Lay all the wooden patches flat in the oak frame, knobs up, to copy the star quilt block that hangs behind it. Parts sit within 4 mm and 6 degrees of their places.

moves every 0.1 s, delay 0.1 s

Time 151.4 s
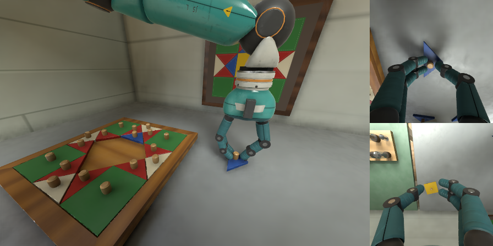C524 R638475237501600500408501539029t500477646i512523647m488522647e622438167 L532545308500600500593500462011t500514646i512486647m488486647e462463326

Lt500494500i500506500m500506500
Lt500498499i500501499m500501499
Lt500496498i500503498m500503498
hold
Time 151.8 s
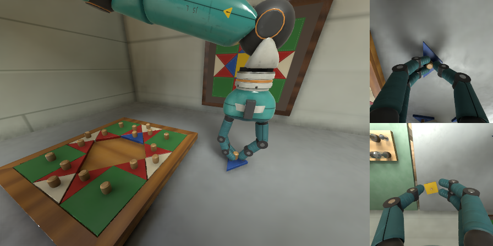C524 R638475237501600500408500539029t500477646i512523647m488522647e622438167 L532545308500600500593500462005t500511646i512489647m488489647e462463326

L500498500
L500490500
L498481500
L489472500500501500500
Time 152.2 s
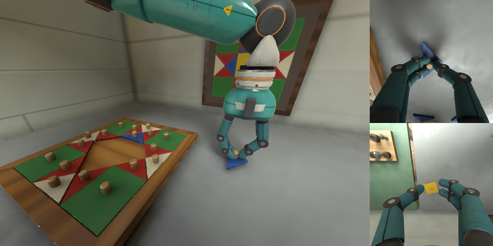C524 R638475237500600500408500539029t500477646i512523647m488522647e622438167 L532543308500600500593500462004t500511646i512489647m488489647e461461326

L477469500
L464476500500501500500
L454487500500501500500e453485502
L448495500e449488499
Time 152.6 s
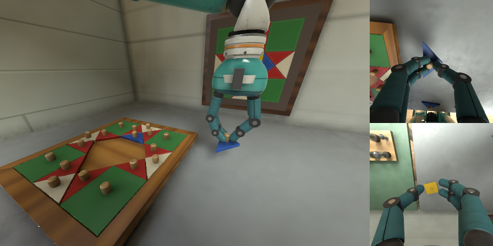C524 R638475237500600500408500539029t500477646i512523647m488522647e622438167 L520532308500600501592500461004t500511646i512489647m488489647e446454327

L447498500499502500500e449492495
L446500500
L446501500500501501500
L446502500500501501500
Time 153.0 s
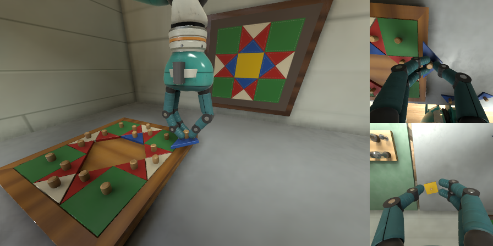C524 R638475237500600500408500539029t500477646i512523647m488522647e622438167 L497531309501600500591499459004t500511646i512489647m488489647e423451323

L448503500
L453507500500501500500
L462510500500502501500
L479508500
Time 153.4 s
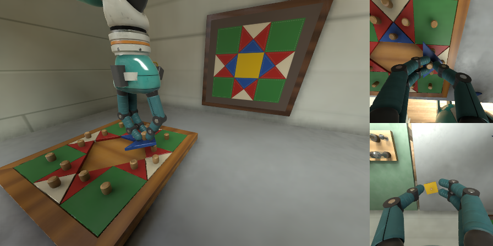C524 R638475236500600500408500539029t500477646i512523647m488522647e622438167 L476533309501600501591499458004t500511646i512489647m488489647e403450314

hold
hold
hold
hold
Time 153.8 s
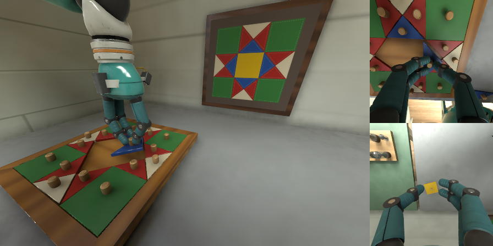C524 R638475236500600500408500539029t500477646i512523647m488522647e622438167 L472535309500600500590500457004t500511646i512490646m488490646e401450313

L499508500500499500500
L499515499e503504503
L500516499500499500500e504504504
L501513500
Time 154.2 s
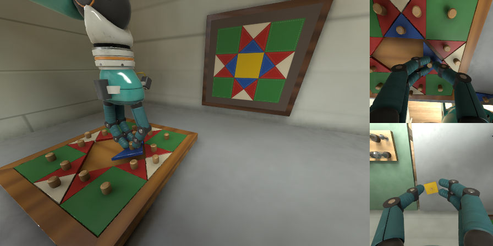C524 R638475236501600500408500539029t500477646i512523647m488522647e622438167 L472539308500600500591500458004t500511646i512490646m488490646e403452314

L502509500
L503504499
L503503499
hold
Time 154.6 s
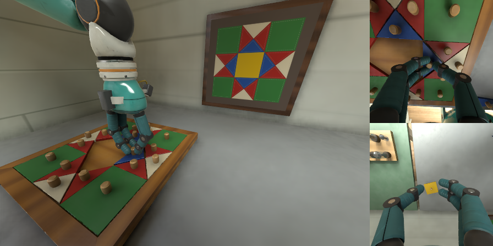C524 R638475237501600500408501539029t500477646i512523647m488522647e622438167 L473542308500600501591500458003t500510645i512490646m488489646e404453316

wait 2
L501501500t500499500i500501500m500501500
L501500500t500501500i500501500m500501500
Lt500502500i500498500m500499500
Lt500503500i500497500m500497500
L500500500t500504500i500496500m500495500
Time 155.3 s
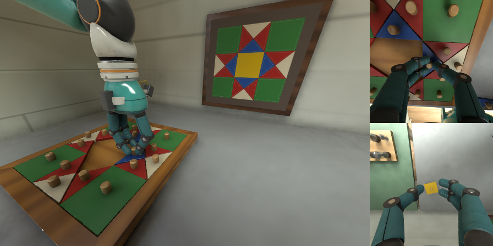C524 R638475237500600500408500539029t500477646i512523647m488522647e622438167 L473542308500600501591500458006t500511646i512488647m488488647e404453316

L500497500t500508500i500492500m500491500
L500487500t500511500i500490500m500490500
L502479498500501500500i500493500m500493500
L515481491500508500500i500496500m500497500
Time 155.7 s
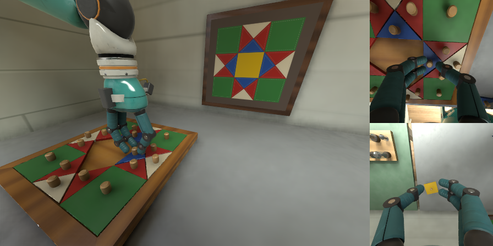C524 R638475237500600500408500539029t500477646i512523647m488522647e622438167 L473538308500600501591500458024t500521646i512480647m488479647e403451315

L531489483500515500500
L543495475500518500500e551503523
L548498470499519500500e561503523
L550500465500519500500
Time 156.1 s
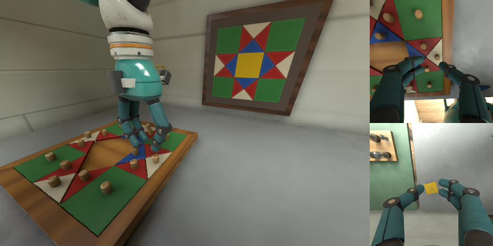C524 R638475236501600500408501539029t500477646i512523647m488522647e622438167 L487534300500600501579500439029t500524646i512478647m488478647e423452323

L550501461500519500500
L550498460500519499500
L548500457499519500500e574504497
L546500455500519500500
